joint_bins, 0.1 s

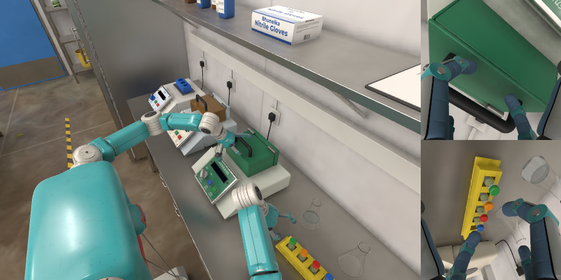R joints 78 51 -59 104 -118 98 -92, 543 -223 195, 45 -18 -88, 80 -37 48, 126, tips 0 -95 109, 26 0 123, 0 62 123, -26 0 123. L joints 79 42 -55 86 -120 81 -132, 630 155 214, 56 -9 -82, -81 13 -57, 126, tips 0 94 110, 30 0 123, 0 -83 118, -34 0 124. Torso joints 451. Camera 203 -507 940, 31 69 -65, 89 -46 -6

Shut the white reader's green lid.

128 128 128 128 128 128 128 255 128 128 128 128 128 128 128 128 128 128 128 128 128 131 132 140 130 136 134 255 128 128 128 128 128 128 128 128 128 130 128 128 129
